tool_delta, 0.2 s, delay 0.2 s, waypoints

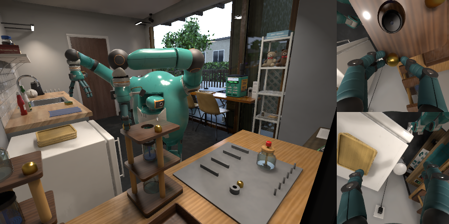R -557 157 1002, -1 100 0, 95 1 -31, 126, tips 0 -75 146, 12 74 147, -12 74 147. L -169 213 584, 0 100 0, 25 0 -97, 33, tips 0 26 145, 12 -24 147, -12 -24 146. Base. Camera 1315, -1 28 96, 100 5 0

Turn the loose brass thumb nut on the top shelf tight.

R500500500499500500500 L500500500500500397499t500500500i500500500m500500500 B499500500
